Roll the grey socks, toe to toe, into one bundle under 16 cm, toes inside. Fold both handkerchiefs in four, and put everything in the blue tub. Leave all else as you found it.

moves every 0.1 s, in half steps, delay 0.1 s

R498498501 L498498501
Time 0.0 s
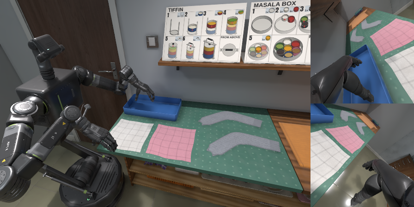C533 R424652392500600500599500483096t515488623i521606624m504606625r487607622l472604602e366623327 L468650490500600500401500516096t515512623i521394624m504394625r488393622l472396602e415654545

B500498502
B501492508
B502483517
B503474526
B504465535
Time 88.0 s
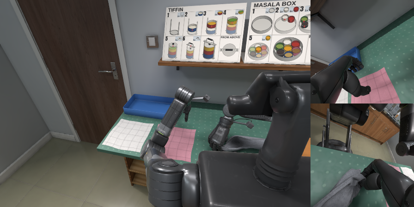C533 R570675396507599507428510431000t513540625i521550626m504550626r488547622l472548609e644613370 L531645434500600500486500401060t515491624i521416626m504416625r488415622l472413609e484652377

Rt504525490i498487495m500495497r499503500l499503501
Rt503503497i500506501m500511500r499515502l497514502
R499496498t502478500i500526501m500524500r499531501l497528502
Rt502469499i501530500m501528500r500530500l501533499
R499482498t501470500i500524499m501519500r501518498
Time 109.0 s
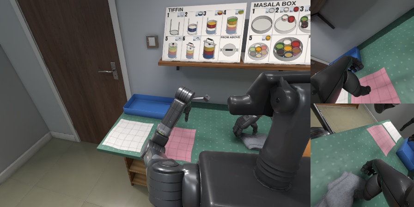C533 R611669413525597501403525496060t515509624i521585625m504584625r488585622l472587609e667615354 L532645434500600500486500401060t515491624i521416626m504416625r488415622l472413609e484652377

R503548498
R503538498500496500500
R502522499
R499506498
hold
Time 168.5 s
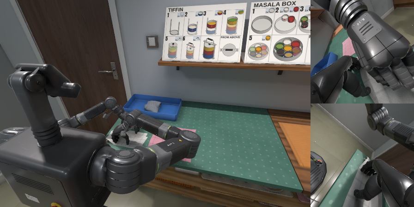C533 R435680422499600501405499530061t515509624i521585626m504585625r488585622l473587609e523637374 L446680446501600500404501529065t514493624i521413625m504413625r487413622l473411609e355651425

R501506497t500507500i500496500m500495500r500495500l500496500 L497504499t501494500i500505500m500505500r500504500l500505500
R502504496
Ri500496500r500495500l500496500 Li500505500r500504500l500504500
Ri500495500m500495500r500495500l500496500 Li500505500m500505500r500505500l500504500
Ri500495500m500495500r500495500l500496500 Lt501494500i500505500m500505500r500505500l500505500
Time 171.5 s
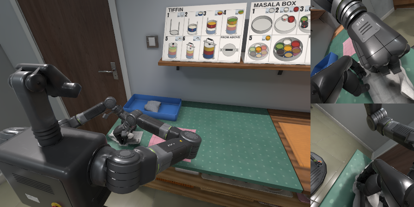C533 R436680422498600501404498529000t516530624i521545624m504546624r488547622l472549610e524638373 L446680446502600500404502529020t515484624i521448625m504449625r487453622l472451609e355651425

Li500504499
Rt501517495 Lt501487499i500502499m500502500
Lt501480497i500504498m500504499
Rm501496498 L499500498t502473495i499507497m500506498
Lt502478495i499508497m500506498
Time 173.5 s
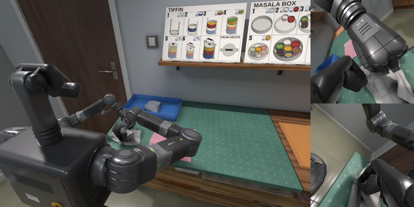C533 R436674422498600501404498530000t515532624i518546624m505545625r488547622l472549610e524636374 L445674446502600499405502530000t515468624i518455623m504455624r487453622l472451609e355649426

hold
hold
hold
hold
hold
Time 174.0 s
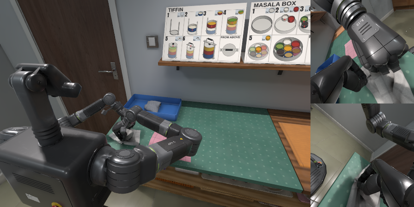C533 R436673422498600501404498530000t515532624i518546624m505545625r488547622l472549610e524635375 L445673446502600499405502530000t515468624i518455623m504456624r487453622l472451609e355648426

R498498497
hold
hold
hold
R497468499501498502500 L497468499499500498500
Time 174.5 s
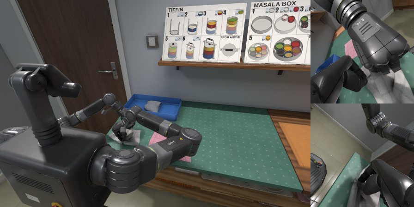C533 R435673422498600501404498530000t515532624i518546624m505545625r488547622l472549610e524635375 L445673446502600499405502530000t515468624i518455623m504456624r487453622l472451609e355648426

R492438503502498506500t502517494 L492438503499500496500t502483494
R472420516503500508500i502491496e488466529 L471420514499500491500i502508497
R448432527503500508500 L450430526496500491500t502483495
R429444538503500508500t501516495 L429444538496500491500t502484495
R421456543504500509500 L421456543496500491500t501484495
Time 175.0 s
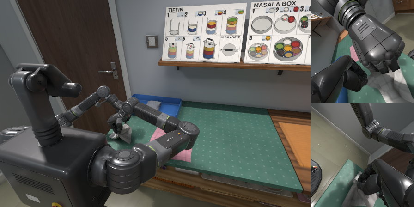C533 R429660426493600502404493529000t516532624i520546624m505545625r488547622l472549610e522630380 L439659449507600498405508530000t516467624i521455624m504456624r487453622l472451609e352644428

R419462544504502509500t501516495 L417462545497500492500i498507497e444478499
R419462544504502509500i500491496 L417462545497500492500
R422462545504502509500 L417462545497500492500
R423466546504500509500m500496498 L418468547497500492500
R428472555505500511500 L421472555499494491500
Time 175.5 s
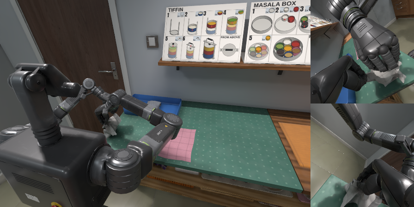C533 R411651436486599504405486529000t516533624i522546624m505546625r488547622l472549610e506627392 L421651459514599496406515529000t515464623i520455624m504456624r487453622l472451609e339639428

R434478563506500513500 L427478563502488492500
R445488570506498516500 L434488570503482491500
R453494574506496516500 L443494576506478491500
R464504579506496516500e437500518 L450504581508472490500
R469508580506496516500e440486518 L454506583509468492500
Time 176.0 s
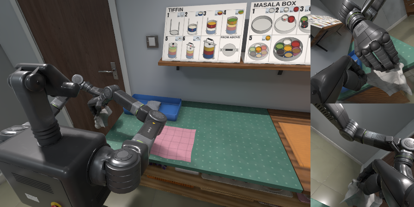C533 R393647454475597507407474527000t516533624i522546624m504546625r488547622l472549610e489627399 L403647478523597500404523518000t515464623i520455624m504456624r487453622l472451609e331636426

R475510579506496516500e442476517 L459510580509468492500
R478508572506496516500e438476515 L465508571507470493500
R483506562506498513500e441478513 L471508558508474494500
R488504547504498509500e447482506 L478504543507480496500
R495502525e466488506 L488500525
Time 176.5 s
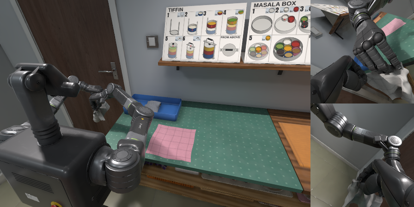C533 R387650472463593509410462523000t516533624i522546624m504545625r488547622l472549610e474622403 L393650496528595512404529495000t515464623i520455624m504456624r487453622l472451609e329636426

Re484494501
hold
hold
hold
hold
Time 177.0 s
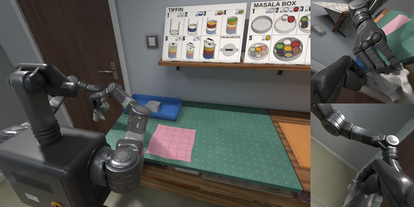C533 R386650474462592509411461522000t516533624i522546624m504545625r488547622l472549610e470621404 L392650499529595514405530493000t515464623i520455624m504456624r487453622l472451609e329636426

L501498497
R502496496
hold
hold
hold
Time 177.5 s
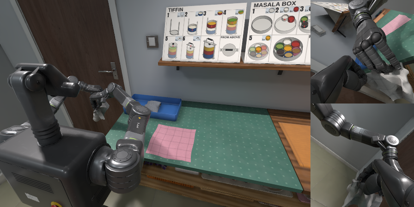C533 R386650474462592509411461522000t516533624i522546624m504545625r488547622l472549610e471621404 L392650499529595514405530493000t515464623i520455624m504456624r487453622l472451609e329636426

hold
hold
hold
hold
hold
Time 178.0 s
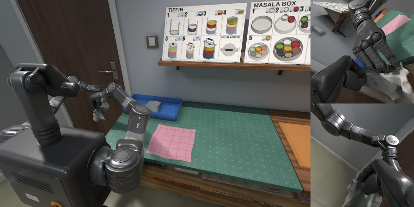C533 R386650474462592509411461522000t516533624i522546624m504545625r488547622l472549610e471621404 L392650499529595514405530493000t515464623i520455624m504456624r487453622l472451609e329636426

hold
hold
hold
hold
hold
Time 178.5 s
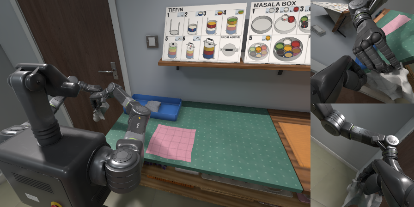C533 R386650474462592509411461522000t516533624i522546624m504545625r488547622l472549610e471621404 L392650499529595514405530493000t515464623i520455624m504456624r487453622l472451609e329636426

B504502497
B514507488
B528513476
B541518466
B548520461
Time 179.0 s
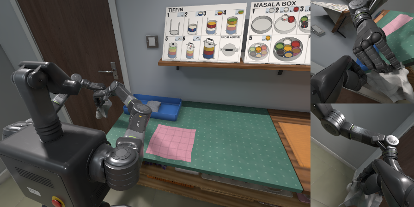C533 R392649482463592512412461526000t516533624i522546624m504545625r488547622l472549610e472621407 L399649506529595513405530498000t515464623i520455624m504456624r487453622l472451609e332636434

B546520461
R504496495 B539517467
B527512477
B512505490
hold
